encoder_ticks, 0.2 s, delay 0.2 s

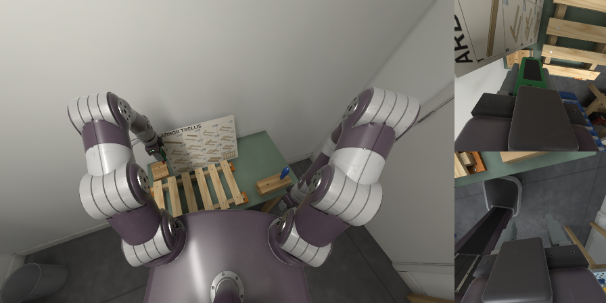R joints 29 24 23 148 1 -16 -49, 211 -272 195, 1 -1 -100, 34 -94 1, 62. L joints 21 27 30 89 1 33 -95, 448 338 236, 3 1 -100, -96 -29 -3, 46. Torso joints 858. Base. Camera 14 0 902, 56 0 -83, 0 -100 0
2377,2320,2313,3729,2056,1870,1486,62,2290,2351,2388,3055,2056,2423,966,46,858,0,0,2048

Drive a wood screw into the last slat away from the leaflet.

2376,2321,2313,3729,2058,1869,1484,62,2395,2507,2316,2876,2056,2511,888,36,858,0,0,2048
